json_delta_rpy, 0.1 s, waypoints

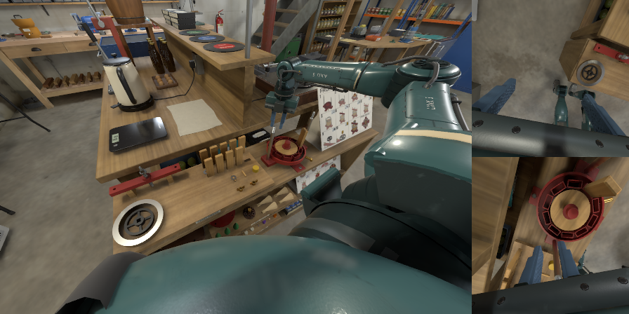R 444 -500 179, -1 0 -100, -88 -48 1, 26. L 482 332 408, 0 0 -100, 0 -100 0, 110. Base. Head -35 46. Camera 95 -46 555, 56 -40 -72, -58 -82 0

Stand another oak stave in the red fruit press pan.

{"right": {"position": {"x": 53.0, "y": 119.4, "z": -23.7}, "rotation": {"roll": 0.4, "pitch": -0.5, "yaw": -33.9}}, "left": {"position": {"x": 0.0, "y": 0.4, "z": -0.6}}, "base": {"forward": 0.2, "left": 0.3, "turn_left": 0.0}, "head": {"pan": 0.6, "tilt": -0.1}}
